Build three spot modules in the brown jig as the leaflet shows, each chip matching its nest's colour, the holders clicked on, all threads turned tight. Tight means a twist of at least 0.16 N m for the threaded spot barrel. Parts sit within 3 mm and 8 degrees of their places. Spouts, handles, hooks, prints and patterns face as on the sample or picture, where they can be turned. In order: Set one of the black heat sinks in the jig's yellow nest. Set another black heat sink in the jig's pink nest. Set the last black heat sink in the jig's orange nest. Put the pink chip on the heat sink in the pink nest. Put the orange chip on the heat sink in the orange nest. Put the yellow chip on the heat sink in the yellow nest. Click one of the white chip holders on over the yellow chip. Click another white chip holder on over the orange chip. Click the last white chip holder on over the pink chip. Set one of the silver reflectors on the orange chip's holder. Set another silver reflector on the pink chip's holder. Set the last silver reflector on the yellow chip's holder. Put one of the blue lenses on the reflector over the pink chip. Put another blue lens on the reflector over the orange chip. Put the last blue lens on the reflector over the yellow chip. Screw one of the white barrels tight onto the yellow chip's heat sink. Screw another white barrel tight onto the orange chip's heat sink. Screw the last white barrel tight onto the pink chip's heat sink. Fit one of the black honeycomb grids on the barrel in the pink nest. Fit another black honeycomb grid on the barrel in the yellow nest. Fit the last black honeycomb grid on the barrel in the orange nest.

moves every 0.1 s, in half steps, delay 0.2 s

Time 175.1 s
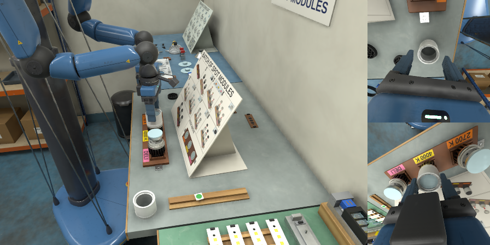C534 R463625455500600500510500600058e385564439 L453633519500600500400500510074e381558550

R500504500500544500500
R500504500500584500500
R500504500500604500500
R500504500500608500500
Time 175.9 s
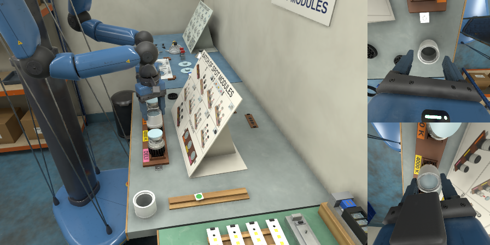C534 R463625455500600500595500532058e385564439 L453633519500600500400500510074e381558550

R500504500500608500500
R500504500500608500500
R500504500500608500500
R500504500500608500500
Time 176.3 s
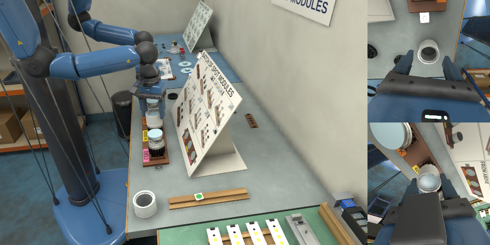C534 R463625455500600500588500453058e385564439 L453633519500600500400500510074e381558550

R502504499500606500500
R502504499500606500500
R502504499500608500500
R500504500499608498500
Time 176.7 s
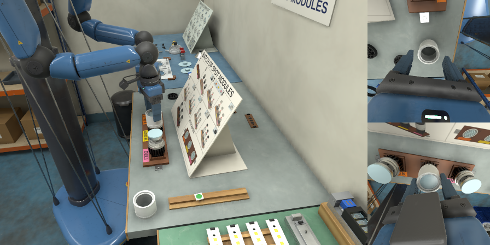C534 R463625455499600500527500404058e386564439 L453633519500600500400500510074e381558550

R502504499499608498500
R502504499500608500500
R502504499500608500500
R500504500500608500500
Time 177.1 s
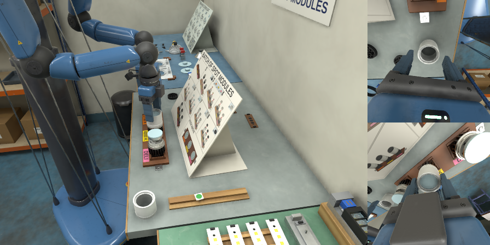C534 R463625455500600500448500414058e385564439 L453633519500600500400500510074e381558550

R500504500500608500500
R500502500500608500500
R500502500500608500500
R500502500500608500500
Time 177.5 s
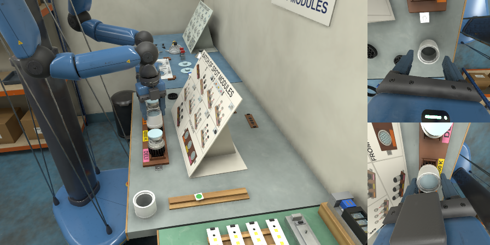C534 R463625455500600500402500479058e385564439 L453633519500600500400500510074e381558550

R500502500500608500500
R500502500500608500500
R500502500500606500500
R500502500500600500510
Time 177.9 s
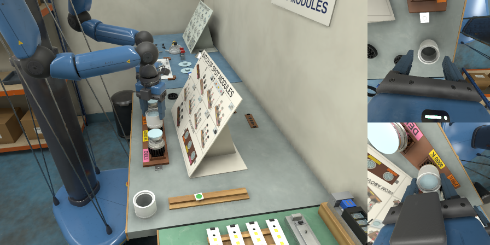C534 R463625455500600500418500557058e385564439 L453633519500600500400500510074e381558550

R500502500500564500508
hold
hold
hold
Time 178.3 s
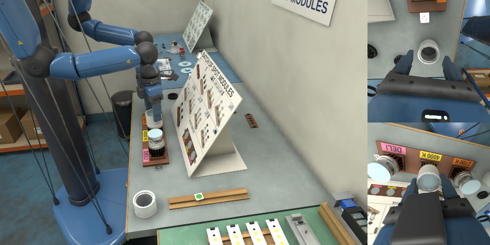C534 R463625455500600500453500588064e385564439 L453633519500600500400500510074e381558550

hold
R500500500500494500500
R500500500500456500500
R500498500500414500500
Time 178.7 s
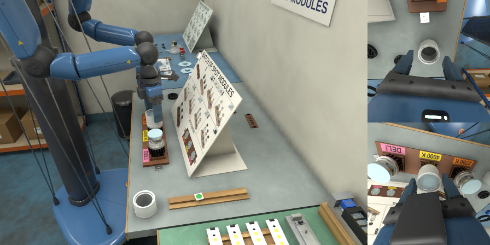C534 R463625455500600500451500587066e385564439 L453633519500600500400500510074e381558550

R500498500500396500500
R500500500500394500500
R500500500500394500500
R500500500500394500500
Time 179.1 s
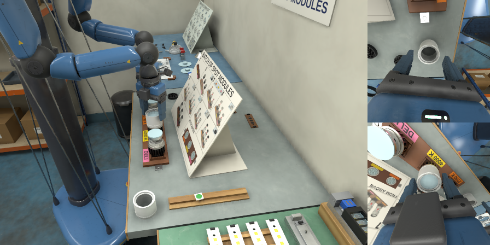C534 R464625455500600500406500533066e385564439 L453633519500600500400500510074e381558550

R500500500500394500500
R499500498500394500500
R499500498501394502500
R500500500501392502500
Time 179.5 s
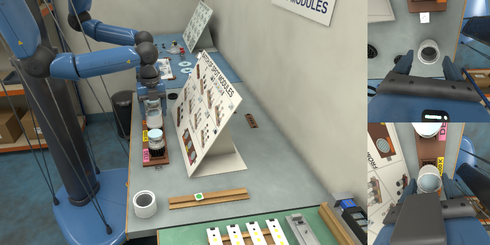C534 R464625455500600500411500454066e385564439 L453633519500600500400500510074e381558550

R500498500500392500500
R500498500500394500500
R498500501500394500500
R500500500500394500500
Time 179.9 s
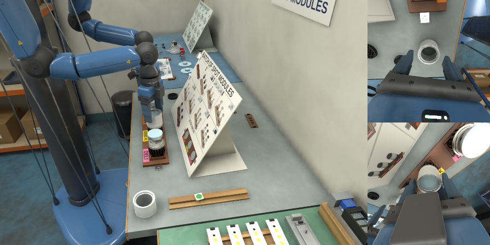C534 R464625455500600500473500404066e385564439 L453633519500600500400500510074e381558550

R500500500500394500500
R500500500500394500500
R500500500500394500500
R500498500500394500500
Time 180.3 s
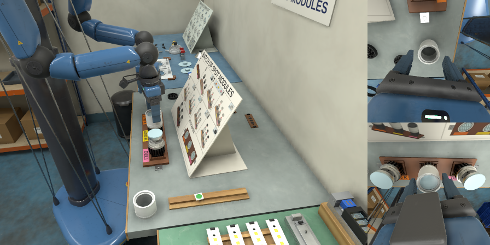C534 R463625455500600500552500414066e385564439 L453633519500600500400500510074e381558550

R500498500500394500500
R500500500500392500500
R500500500500392500500
R500500500500394500500
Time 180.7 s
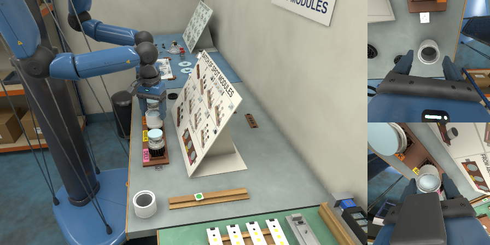C534 R464625455500600500598500479066e385564439 L453633519500600500400500510074e381558550

R500500500500394500500
R500500500500394500500
R500498500500394500500
R498498501500394500500
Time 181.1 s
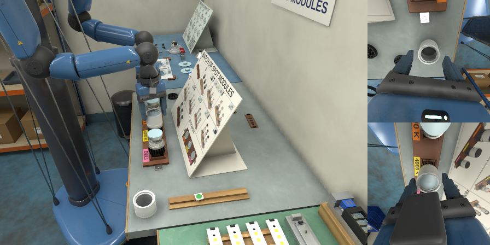C534 R464625455500600500582500557066e385564439 L453633519500600500400500510074e381558550

R500500500500394500500
R500500500500400500500
R500500500500438500500
R500500500500480500500
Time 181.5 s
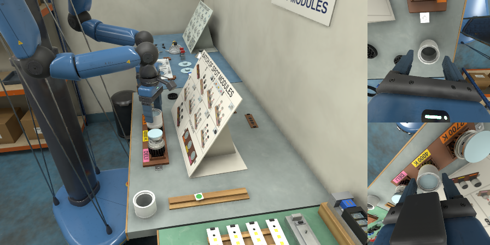C534 R464625455500600500517500599066e385564439 L453633519500600500400500510074e381558550

hold
R500498500500500500485
hold
hold
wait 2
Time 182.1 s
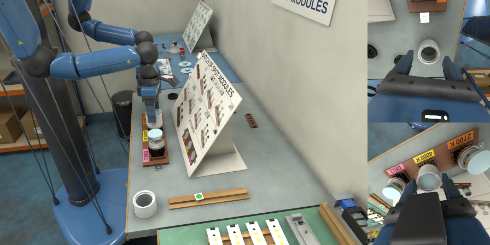C534 R464625455500600500507500600066e385564439 L453633519500600500400500510074e381558550

hold
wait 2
R500500500500546500500
R500500500500592500500
R500500500500606500500
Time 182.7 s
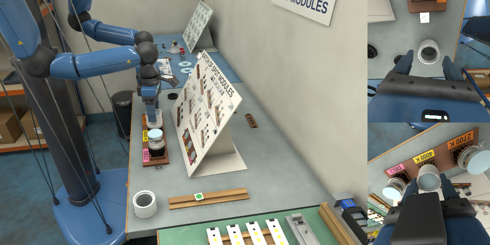C534 R464625455500600500512500599058e385564439 L453633519500600500400500510074e381558550

R500500500500606500500
R500500500500606500500
R501500502500606500500
R501500502500606500500
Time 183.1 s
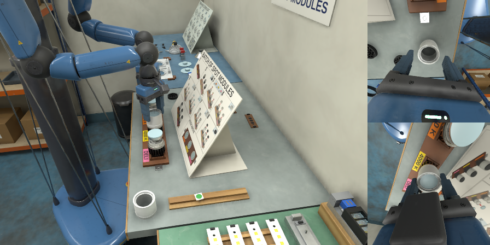C534 R463625455500600500580500560058e385564439 L453633519500600500400500510074e381558550

R501500502500606500500
R501500502499606498500
R501500502499606498500
R503500501500608500500
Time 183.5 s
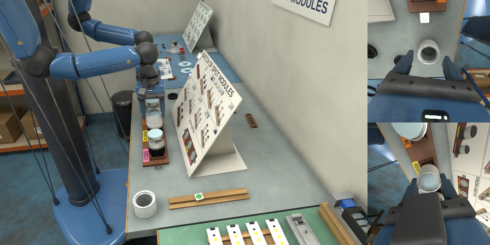C534 R463625455500600500599500483058e385564439 L453633519500600500400500510074e381558550

R502500499502608499500
R502502499501606497500
R502500499499606498500
R500500500500608500500
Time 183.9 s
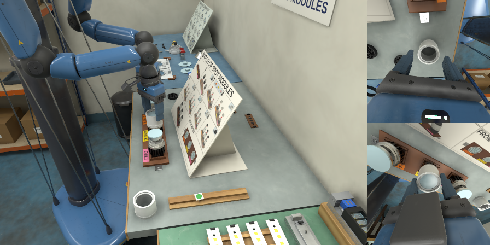C534 R463625455500600500555500417058e385564439 L453633519500600500400500510074e381558550

R500502500500606500500
R500502500500606500500
R500502500500606500500
R500502500500606500500
